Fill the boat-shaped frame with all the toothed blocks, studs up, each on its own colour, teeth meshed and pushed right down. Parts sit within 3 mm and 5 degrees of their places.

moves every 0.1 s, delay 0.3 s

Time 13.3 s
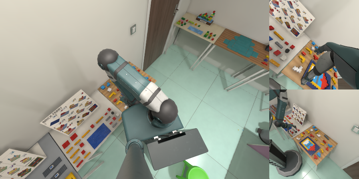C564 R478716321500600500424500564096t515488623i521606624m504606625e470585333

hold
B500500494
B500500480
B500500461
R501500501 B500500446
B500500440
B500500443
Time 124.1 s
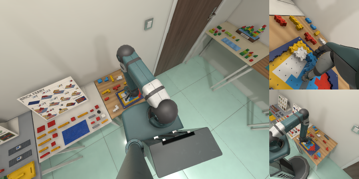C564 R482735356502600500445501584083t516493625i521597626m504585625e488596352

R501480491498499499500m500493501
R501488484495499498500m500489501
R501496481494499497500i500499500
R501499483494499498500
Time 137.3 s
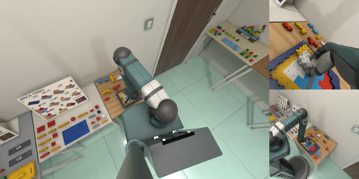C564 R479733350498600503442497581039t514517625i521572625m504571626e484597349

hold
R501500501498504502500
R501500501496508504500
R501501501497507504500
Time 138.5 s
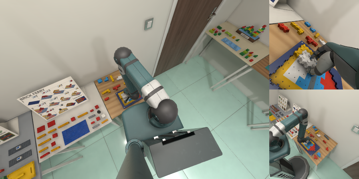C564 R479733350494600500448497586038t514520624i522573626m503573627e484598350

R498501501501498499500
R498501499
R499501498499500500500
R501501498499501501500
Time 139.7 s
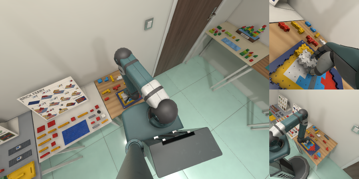C564 R479735350494600500449497586041t514517625i520576626m504571626e485599350

R500501500t500504500i502497500
R500501500500500500500t500506500
Rt500508500i501496500
Rt500508499m500497499
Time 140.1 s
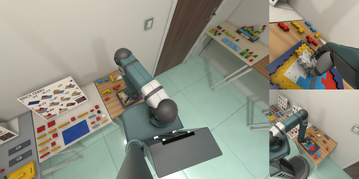C564 R479735350494600500449497586040t515517624i520574626m504571626e484600350

Rt500503500i500499500m500499500
Rt500498500i499503500m500501500
Rt500496500i499505500m500503500
Rt500495500i499507500m500506500
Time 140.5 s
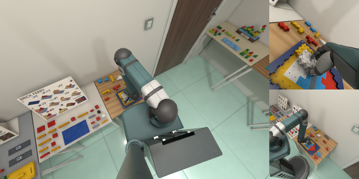C564 R479735350494600500449497586039t514517625i522572626m504571626e484600350

Rt500493499i500507500m500513500
Rt501498500m500514500
Rm501514500
Rt501502500m501512500
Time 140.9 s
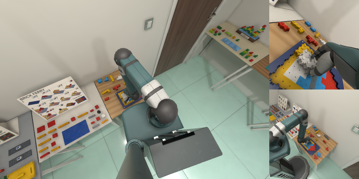C564 R479735350494600500449497586047t514513625i521578626m504573625e484600350

Rm501511501
Rm500504501
Rm500496501
Rm499493500
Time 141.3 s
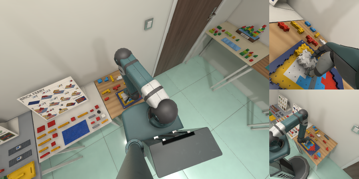C564 R479735350494600500449497586057t515512625i521581626m505586625e485600350

R500497500
R500486500
R500476499498502500500m500498500
R499478493491510504500
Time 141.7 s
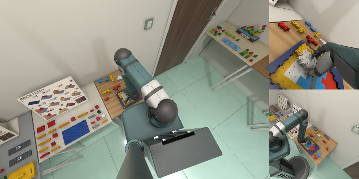C564 R479735350494600500449497586055t515512624i521581626m504584625e484599350

R498486486484519507500
R498493483481523508500
R498497483482523506500
R499502489488515504500
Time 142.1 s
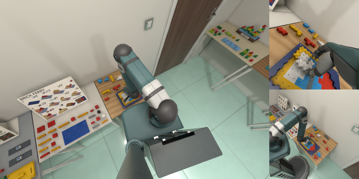C564 R478727348490599492457503590054t515512625i521581626m504582625e485589348

R500507496
R500507499
R501505499
R501503500500500500500
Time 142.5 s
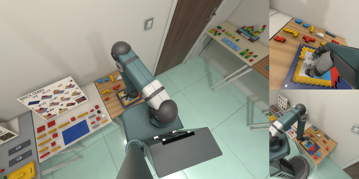C564 R477726342478595476481520596054t515512625i521581626m504581625e483588347

R501502502
R500501502
R499501501
R498501499
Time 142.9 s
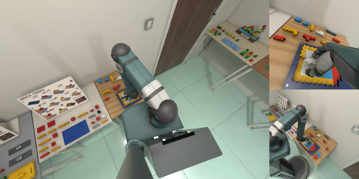C564 R477729342478595476481520596054t515512625i521581626m504581625e483589347

hold
R500501498
hold
R501503499
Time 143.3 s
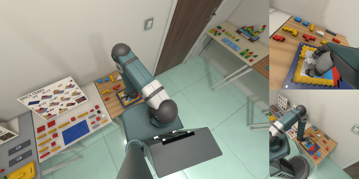C564 R477729342478595476481520596054t515512625i521581626m504581625e483590347

R500504500
hold
Rm500502501
Rm500503501
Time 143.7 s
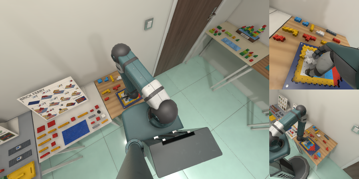C564 R477729342478595477481519596053t515512625i521581626m504580625e483590347

hold
Rm499504502
R499503499
R499504499
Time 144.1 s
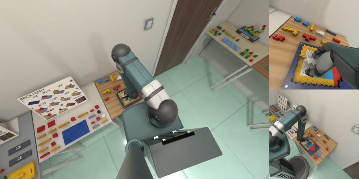C564 R477729342478595477481519596053t515512625i521581626m505580624e483590347

R499507499m499505502
R499510499
R500512499m499506502
R500513498m498508502
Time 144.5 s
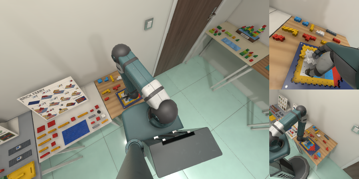C564 R477730342478595477481519596053t515512625i521581626m505579625e483591348

R500513497m498509503
R500513497m497510503
Rm497511503
Rm496512503
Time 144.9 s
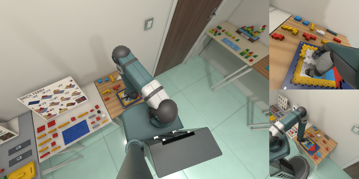C564 R477733343477595478481518596052t515512625i521581626m506578624e483595348

Rm496512503
R500509497m496513503
R500507497
R500497499m496514503
R500488500i499501500m496515502
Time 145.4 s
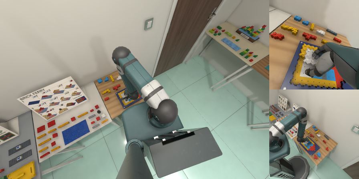C564 R477733343477595479481517597052t515512625i521581625m505578624e483595349

R499488502m497512501
R498494499m500504500
R492499488499496500500m502493499
R488501478499493500500i501500500m503490498
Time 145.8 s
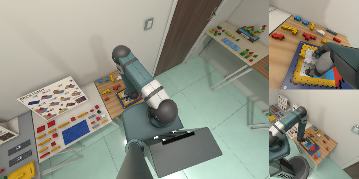C564 R477730343478595477481519596058t515512625i521582625m501590627e483591347

R491505483500494500500m502491498
R496508493
R499509499
R500509500
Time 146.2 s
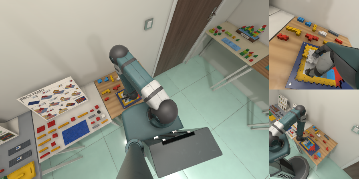C564 R475730337479595475475520595056t515512624i521582625m503584626e479592344

R499509500
R500509499
R500508498m500502502
Rm500504503
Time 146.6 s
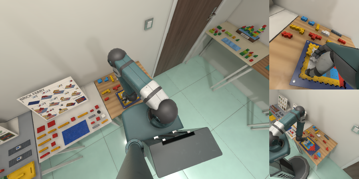C564 R474733337479595475474519595054t515512624i521582625m504580624e478595344

Rm499506504
Rm499507505
R500504496t500506500i499494500m499500504
R499497496t500511500i500489500m499499503
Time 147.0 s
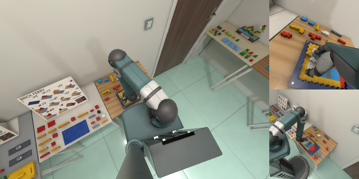C564 R474734338479595476474518595052t515512625i522581625m505577623e478596345

R499490497m499497502
R498488506500499499500t500504500i500495500m499495500
R499489518503497498500t500503500i500498500m500494500
R500495536506495496500t500504499i500497499m500498499
R500500553509492494500t499500500i500499500m500499500
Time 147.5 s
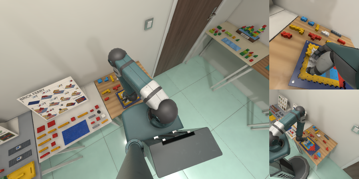C564 R474731337480595475474519595037t515522625i521572625m504575626e479592344

R501502563511490493500t499500500m500499500
R502503566513488492500t500499500
R502503565514487492500
R502503560514488492500
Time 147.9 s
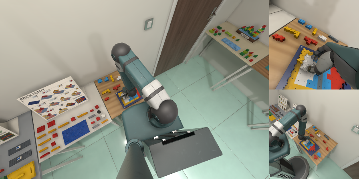C564 R474730355488598484466511593032t515524624i521570625m504572625e487589349

R502503550512490493500
R502503537509492495500
R501501520506496497500
R501500507
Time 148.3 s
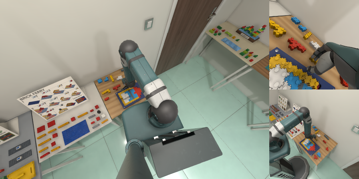C564 R475731381501600502451499587032t515523624i521570625m504571625e494591354

R501500501
hold
hold
hold
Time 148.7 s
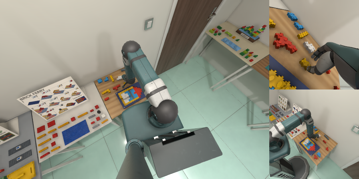C564 R475732389505600509446495584032t515523624i521570625m504571625e495593355

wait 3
R500508500
R500515500
R500518500
R501516500
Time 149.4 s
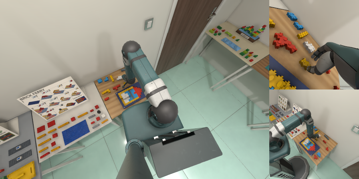C564 R475732389504600509446495584032t515523624i521570625m504571625e495594356

R501510499
R500503500
hold
hold
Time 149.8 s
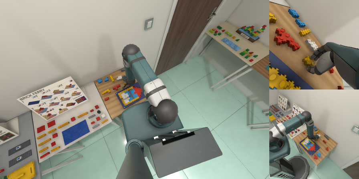C564 R476739389505600509446495584032t515523624i521570625m504571625e495600356

Rt500504500i500495500m500495500
hold
Rt500504500i500495500m500495500
Rt500501500i500499500m500499500
Rt500503499i500498499m500499499
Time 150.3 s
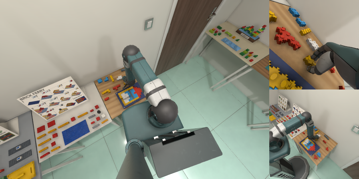C564 R475739389504600509446495584028t515525624i521568625m504568626e495600356

Rt500501500i500499500m500499500
R500500500500498499500t500502500i500497500m500498500
R499500499503490493500
R498501498506480486500t500502500
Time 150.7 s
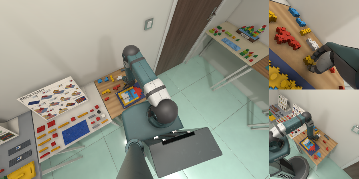C564 R475739389504600509446495584021t515528624i521565625m504565625e495600356

R497502497510470480500t500503499i500497499m500498499
R497503496515463476500t500502500i500498500m500498500
R499504494520461476500m500499500
R500504494524464479500t500501500i500499500
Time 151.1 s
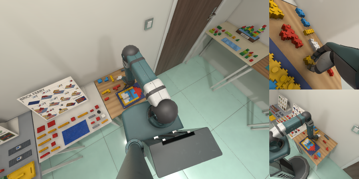C564 R475740389516597517430499572020t515528624i521563625m504564625e493600355

R501504495526472485500
R501504495525479490500
R501502496517489495500
hold
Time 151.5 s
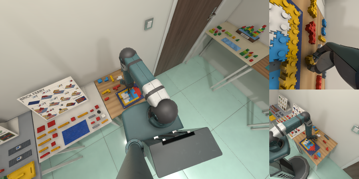C564 R475740388526579556405512528020t515528624i521563626m504563625e489606354

R501500500501500500500t500501500
Ri499500500
Ri499500500
Rt500501500i500499500
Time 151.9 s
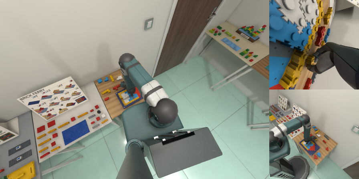C564 R475740388521564574402513517020t515527624i521563625m504563625e489612353

Rt500499500i501501500m500501500
Rt500497500i501503500m500504500
Rt500495500i500506500m500506500
Rt500494500i500508500m500508500
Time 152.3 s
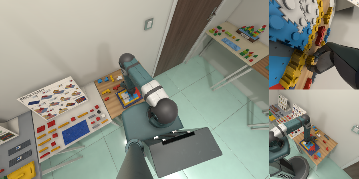C564 R476740388521564573402513517021t515527625i521563626m504563625e489612353

Rt500497500i500507500
Ri500506500
hold
Ri500504500
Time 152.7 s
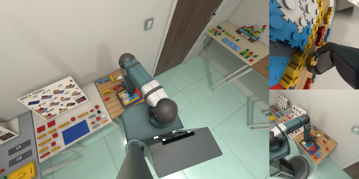C564 R476740388521564573402513517033t515522625i521569625m504570625e489611353

R500500500
R500494500i500502500
R500486500
R500482501i500499500
R500483501i500498500
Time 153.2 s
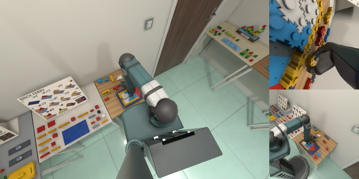C564 R476740388521564573402513517037t515521625i521574625m504572625e489611353

R500490501
R500497500
R500499500i500499500
hold
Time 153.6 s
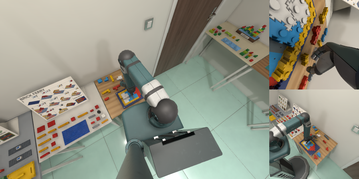C564 R475733388521564573402513517036t515521625i521573625m504572625e489604353

R500500500499501500500t500495500i500505500m500506500
R499499502491506503500t500491500i500509500m500509500
R499497504482513506500
R499496505473523511500
R499496505469531514500
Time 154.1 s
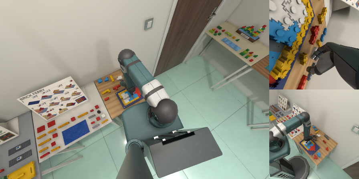C564 R475733388522566572402513518040t515519625i521575625m504575626e489602353

R499496506471536516500
R500497505476538517500
R501499503482537518500
R501499503487535518500
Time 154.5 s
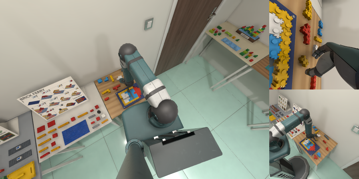C564 R475733388528591532413510548053t515513625i521581625m504581626e492592354

R502499502490533518500
R503499501493533519500
R504500500495535522500
R505501499497535525500
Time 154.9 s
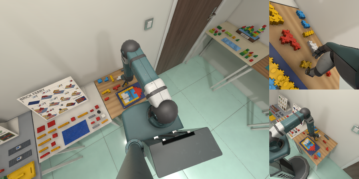C564 R475732389509600497446507584053t515513625i521581625m504581626e495591355

R505502498499534527500
R505502497501531527500
R504502498503524524500
R503502498503516518500
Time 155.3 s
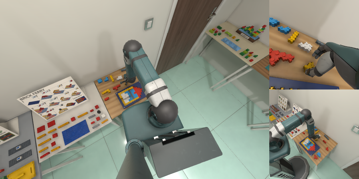C564 R475732388474596495492503600053t515513625i521581625m504581626e498595357

R502501498502508509500
hold
hold
R500500500500500500500
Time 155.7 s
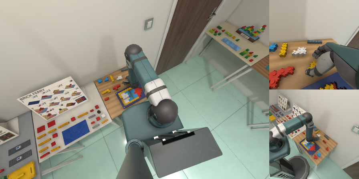C564 R475732388446584510522503597053t515513625i521581625m504581626e498602358

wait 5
R502507500501502503500
R503515500502504506500
R502519500502504505500
R501517500
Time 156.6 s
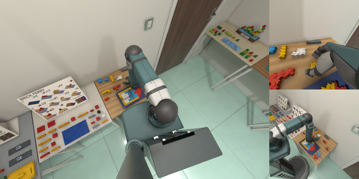C564 R475732388445583511523502597053t515513625i521581625m504581626e498603358

R501510500
R501503500
hold
hold
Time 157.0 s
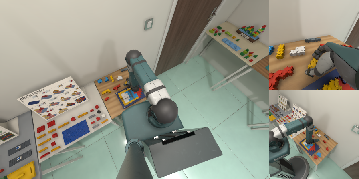C564 R476740388441579515527502596053t515513625i521581625m504581626e499612358

Rt500505500i500495500m500495500
Rt500505499i500498500m500498499
Rt500505500i500496500m500495500
Rt500503500m500499500
R499500500500498498500t500503500m500499500
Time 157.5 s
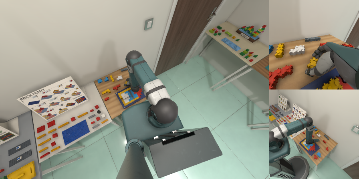C564 R476740388441580515527502596047t515516625i521578625m504578625e499612358

R498499501498490488500t500502500
R496498503496481478500t500503500i500498500m500499500
R495498503498476474500i500497500m500498500
R496498501500476477500t500503500i500497500
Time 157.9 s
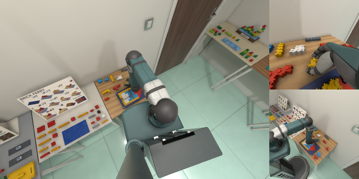C564 R476740388446584511522501598044t515518624i521577625m504577625e498610358

R498498500501484486500m500498500
Rm500498500
hold
Rt500502500i500499500
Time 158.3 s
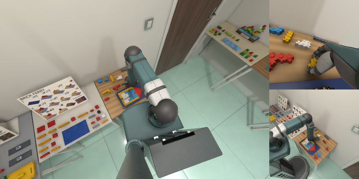C564 R475740388473596498491500600041t515519625i521575625m504576625e497602358

Rt500501500m500499500
Ri500499500
Rt500499500i500501500m500501500
Rt500497500i500504500m500504500
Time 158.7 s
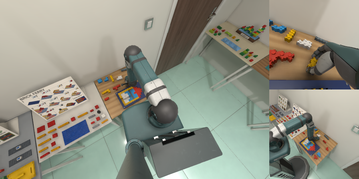C564 R475740388474596498490500600041t515519625i521575625m504576626e497602358

Rt500497500
Rt500497500i500502500m500502500
hold
hold
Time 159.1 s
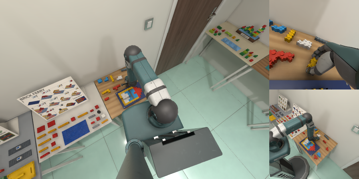C564 R475740388474596498490500600046t515517625i521578625m504579626e497602358

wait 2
Rt501505500i500494500m500493500
hold
Rm500493500
Rt500503499i500497500m500493499
Rt501505499i499497500m500493499
Rt500505498i499496499
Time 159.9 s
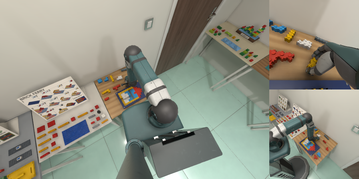C564 R475740388474596498490500600041t516518625i521574626m504574626e497602358

Rt501508498i499496499
Rt500510498
Rt500512498
hold
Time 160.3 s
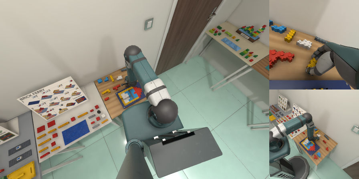C564 R475740388474596498490500600039t516517624i521572625m504571626e497602358

hold
R500492500500499499500
R499484499499497497500
R497479493498488490500
